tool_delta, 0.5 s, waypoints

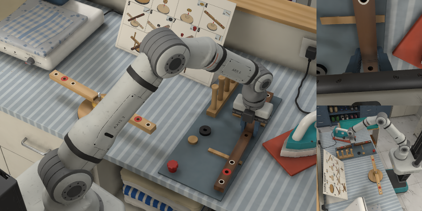R 261 1229 1127, 0 100 0, 89 0 -46, 30. Camera 1261, -1 70 71, 100 2 0

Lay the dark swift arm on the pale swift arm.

R500500400500500500470
